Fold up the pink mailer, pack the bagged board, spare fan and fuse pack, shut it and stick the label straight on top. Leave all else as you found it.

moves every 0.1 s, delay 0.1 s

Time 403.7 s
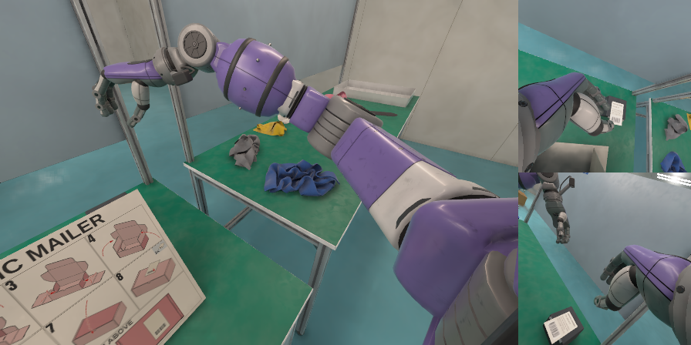C535 R429534361450587501413450502032t515523624i521571625m504570625r487571622e537533336 L374541320566550556574444463021t515471624i521435625m504436625r488436622e391535221 E459535

E603487
E602487
E579490
hold
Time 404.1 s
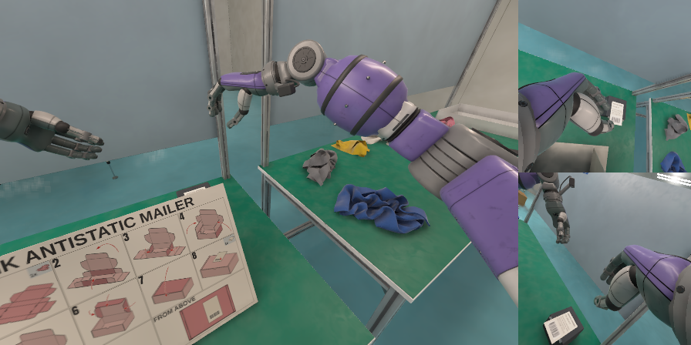C532 R485535377454587521421450535032t515523624i521571625m504570625r487571622e575534312 L418542360582550527554444437021t515471624i521435625m504436625r488436622e395536263 E482532

hold
hold
hold
hold
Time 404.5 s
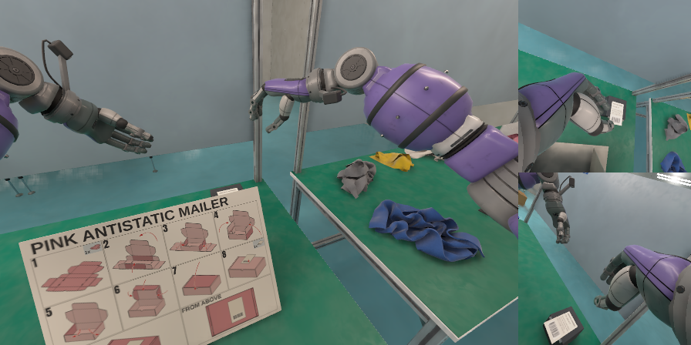C531 R502535377457587526425450544032t515523624i521571625m504570625r487571622e584534303 L434542368585550517547444431021t515471624i521435625m504436625r488436622e400536274 E488532

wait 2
R500499500 L500499500
R500498500e500502501 L500498500e500501501
Re499504502 Le499504502
Re499508504 Le499508504
Re499509504 Le499508504
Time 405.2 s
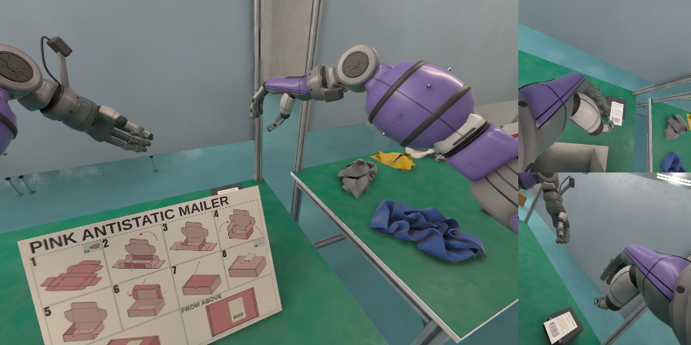C531 R502534377457587525425450544032t515523624i521571625m504570625r487571622e584533303 L434540368585550517547444431021t515471624i521435625m504436625r488436622e400535274 E488532

Re498511505 Le500510505
Re497510505 Le501510506
Re497511505 Le502511505
R500499500e497510504 L500499500e501509505
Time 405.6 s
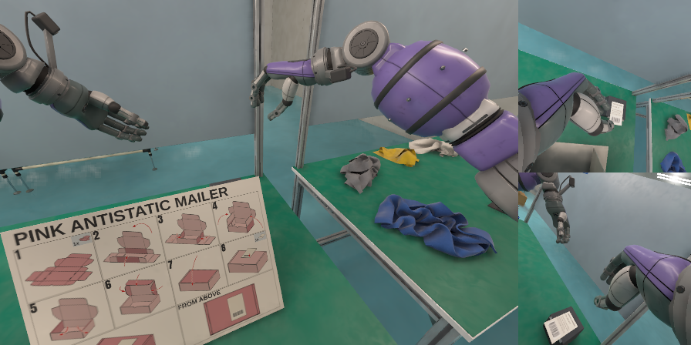C531 R502525374457587526425450544032t515523624i521571625m504570625r487571622e583529302 L434532365585550517547444431021t515471624i521435625m504436625r488436622e400531274 E488532

R500500500e497509504 L500500500e501507504
Re497508503 Le501507503
Re498506502 Le502505503
R500502500 L500501500
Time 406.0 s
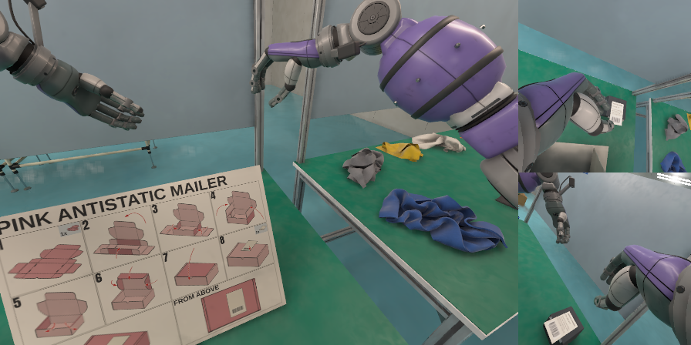C531 R503518372457587526425450544032t515523624i521571625m504570625r487571622e583526302 L434525364585550517547444431021t515471624i521435625m504436625r488436622e401527274 E488532

hold
hold
hold
R498518501
